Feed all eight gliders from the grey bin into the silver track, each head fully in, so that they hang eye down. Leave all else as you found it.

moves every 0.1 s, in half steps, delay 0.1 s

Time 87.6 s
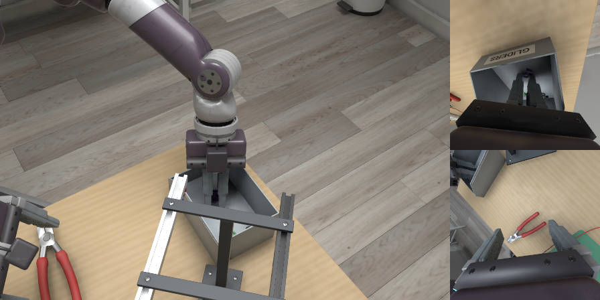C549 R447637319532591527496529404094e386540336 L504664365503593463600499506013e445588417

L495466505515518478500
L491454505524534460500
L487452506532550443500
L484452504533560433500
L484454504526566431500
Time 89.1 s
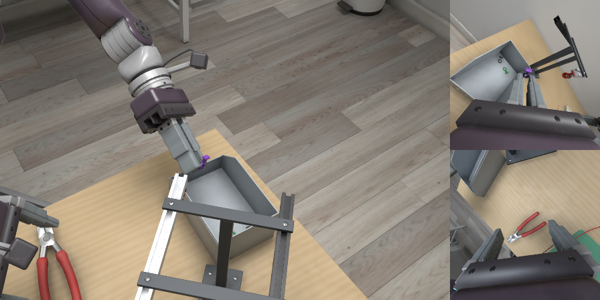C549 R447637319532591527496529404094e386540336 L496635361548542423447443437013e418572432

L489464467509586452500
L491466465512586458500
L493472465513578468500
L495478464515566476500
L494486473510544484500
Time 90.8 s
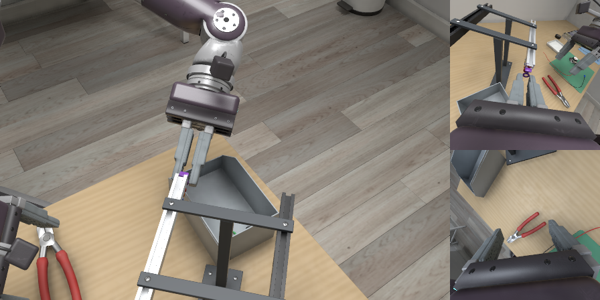C549 R447637319532591527496529404094e386540336 L493625347482547413402493517013e442586424

L498498500
hold
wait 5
L498498500
hold
L498498498
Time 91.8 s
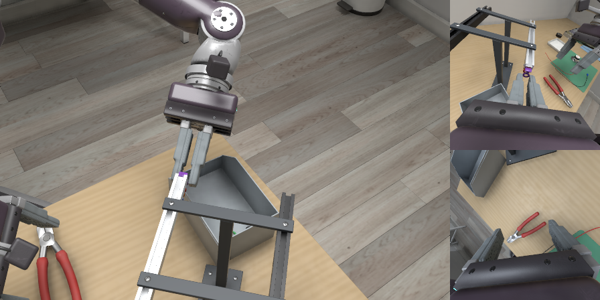C549 R447637319532591527496529404094e386540336 L493625346482547414402495517013e441585424

L498498498
L495498497
L495498495
L497498492
L497498492
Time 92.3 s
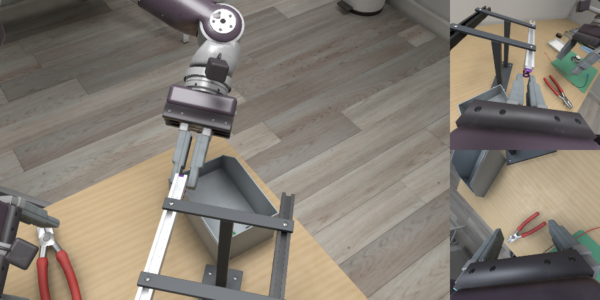C549 R447637319532591527496529404094e386540336 L493625345482547414402495517013e441586423

hold
hold
hold
L498498502500500500510
L498498502500500500508
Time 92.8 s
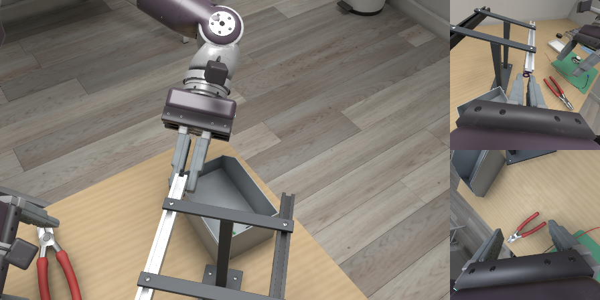C549 R447637319532591527496529404094e386540336 L492625344482547414402495517013e441586423

hold
hold
L501498506493494497500
L504500514487484492500
L508502515477468483500
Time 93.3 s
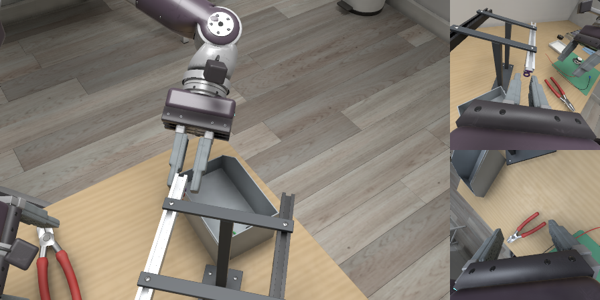C549 R447637319532591527496529404094e386540336 L493625345488543411401498512021e439584425

L516506512466448475500
L524516511468430474497
L530528512479420481500
L536540513495418493500e430524488
L541548516512424510500e455506472
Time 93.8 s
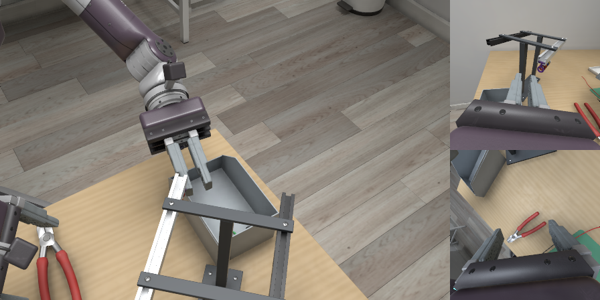C549 R447637319532591527496529404094e386540336 L500631348550521416414513451018e419586428

Re502500500 L539552517522434525500e475506467
Re502500500 L530546512525452531500e490516471
Re500500500 L519540505523470533500e501534478
L519532507523474531500e514522474
Re502502498 L530536512523474535500e544486457
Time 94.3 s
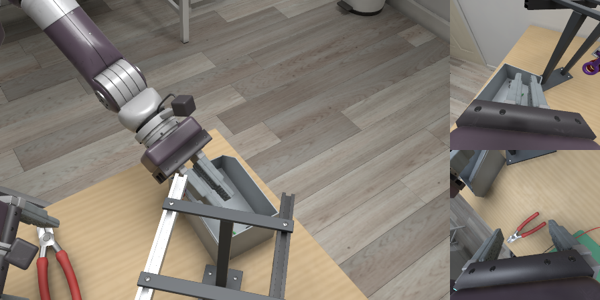C549 R447637319532591526496529404094e386540336 L508644350568553449437507423018e417590420

L543544518524472541500
L538554513523478545500
L535554507516484540500
L531548504510490529500
L518530501504494516500
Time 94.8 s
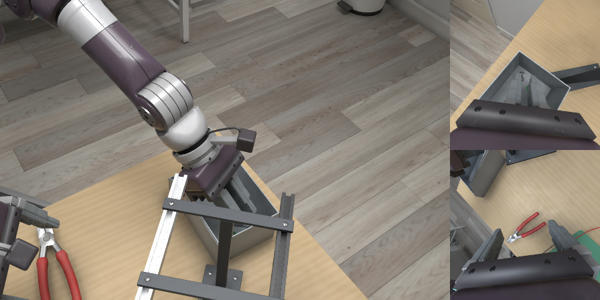C549 R447637319532591526496529404094e386540336 L517657352552580471450502414018e432590410

L508514501
hold
hold
hold
hold
L503504504
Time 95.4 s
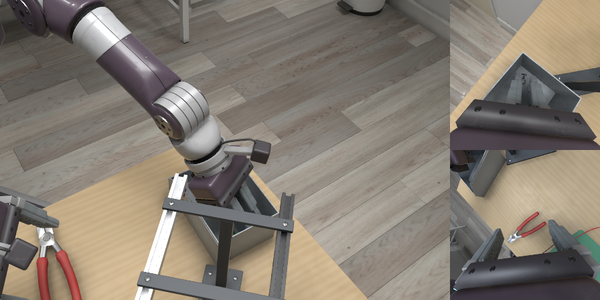C549 R447637319532591527496529404094e386540336 L519660352550583473451501413018e436597408

L505508503
L504508501
L504508501
L502506500
L500504500
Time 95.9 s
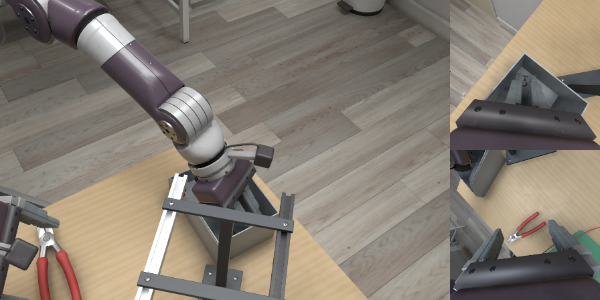C549 R447637319532591527496529404094e386540336 L521663352550583473451501413018e437600408

hold
L498500502
hold
hold
L500500502e504498499
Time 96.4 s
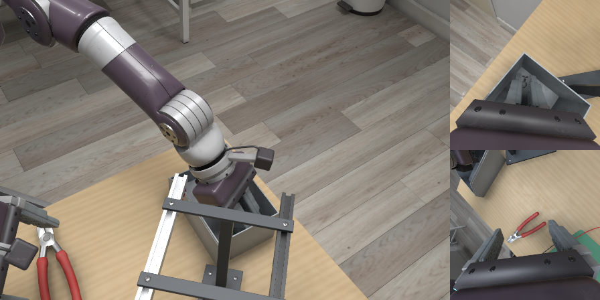C549 R447637319532591527496529404094e386540336 L521663352550582473451501413018e437600408

Re506500497 L501502504e506496497
Re504504497 Le506496499
L498500502
hold
hold
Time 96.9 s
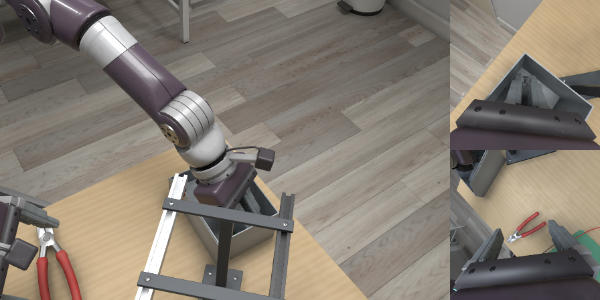C549 R447637319532591527496529404094e386539335 L521664352550582473451501413017e438599407

hold
L498500502500500500493
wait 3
L498500502500500500497
hold
hold
L496496503
L494494503
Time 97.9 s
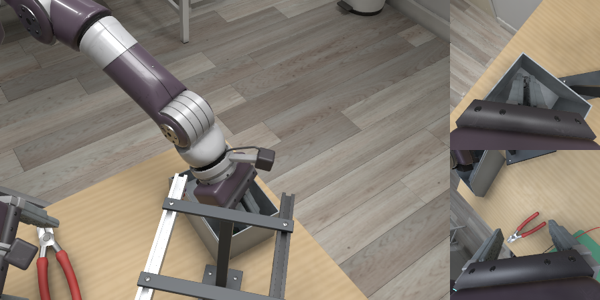C549 R447637319532591527496529404094e386539335 L521664352550582473451501413013e438599407

L491494505
L489496508
L491498507
L495500505500500500503
hold
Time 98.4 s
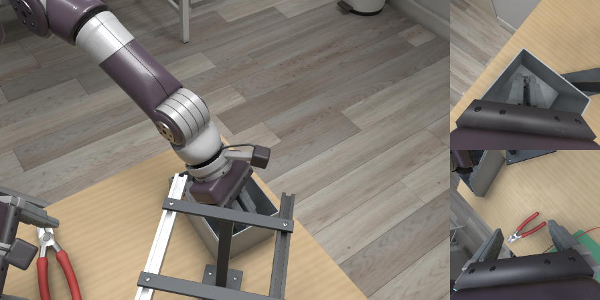C549 R447637319532591527496529404094e386539336 L520663353550582473451501413013e437596408

hold
hold
L500498500
hold
hold
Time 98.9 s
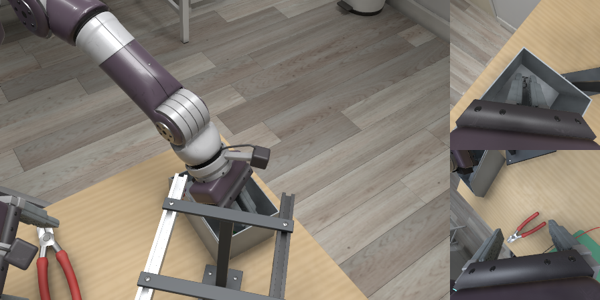C549 R447637319532591527496529404094e386539336 L520664353550583473451501413016e437597408

hold
L498498502500500500494
hold
hold
hold
hold
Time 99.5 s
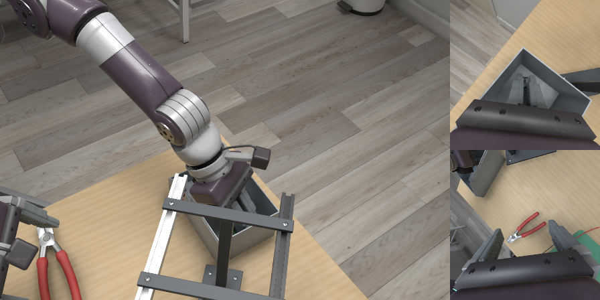C549 R447637319532591527496529404094e386539336 L520664353550583473451501413013e437597408

hold
L493480507497502496494
L486460514496504488494
L479436521491508479494
Re502504500 L474426526484512474500e461412538
Re502506500 L477440522485512480500e476422532
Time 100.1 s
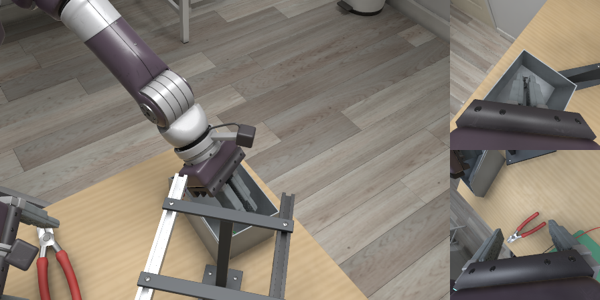C549 R447637319532591527496529404094e386539335 L517654355557575466447502415013e433587411

Re500504500 L488462514488508486500e496438515
Re502504500 L497470508488506488500e516434502
Re502504500 L491472509486508490500e522428499
Re500504500 L483472511486508490500e511446504
L479470509482510488500
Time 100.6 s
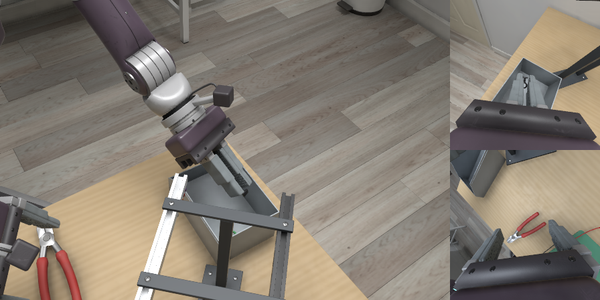C549 R447637319532591527496529404094e386540336 L514644359563562453441499419013e432567416

L477454509467518479500
L469442507449530471500
L462440500436538465500
L461444494432544462500
L462452487432550462500
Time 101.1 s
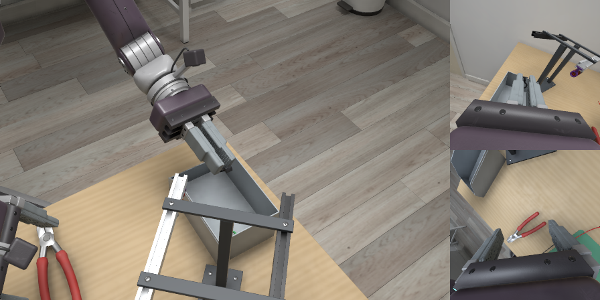C549 R447637319532591527496529404094e385540336 L505629359556513418419487443013e436566424

L459458482434556461500
L458462474438562463500
L457470468446564465500
L462480461459558472500
L468488460473546482500
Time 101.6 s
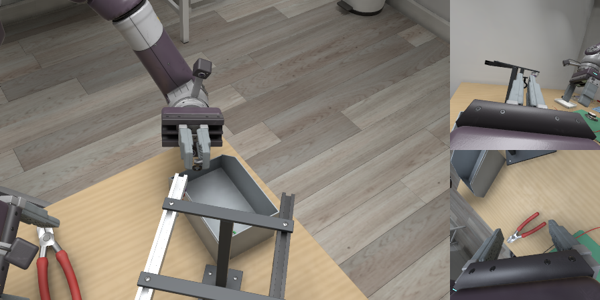C549 R447637319532591526496529404094e385540336 L495620351501458409400499499013e448598423

L478494471486526490500
L487498484
L495498495500502500500
hold
hold
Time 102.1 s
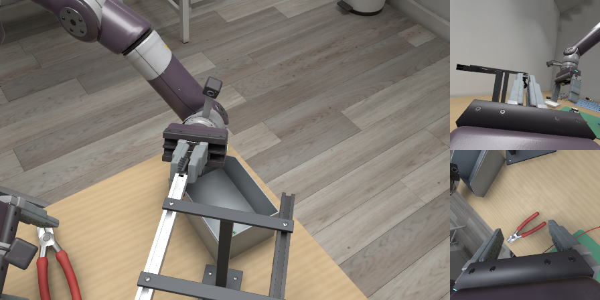C549 R447637319532591527496529404094e385540336 L493620347488453412401504511013e448607421

hold
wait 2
L498498498
L497498496
hold
hold
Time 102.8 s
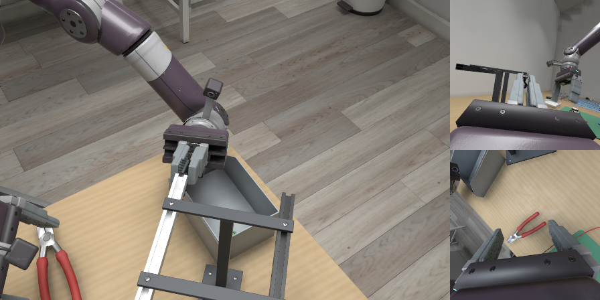C549 R447637319532591527496529404094e385540336 L493620346488453412401504511013e448608420

hold
L498498502
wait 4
L498498500
L498498498
L497498496
L497498494
L497498494
L497498494
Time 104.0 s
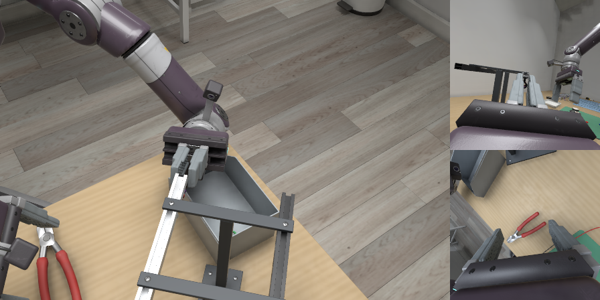C549 R447637319532591527496529404094e385540336 L493620345488453412401503511013e448609420

hold
hold
hold
L498498502500500500517
hold
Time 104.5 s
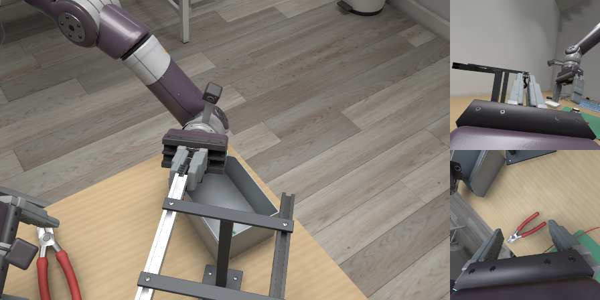C549 R447637319532591527496529404094e385540336 L492620344488453412401504511018e448609419

hold
hold
L499498508506502501500
L505500521517504506500
L515504530538510513500
L521510531561516519500
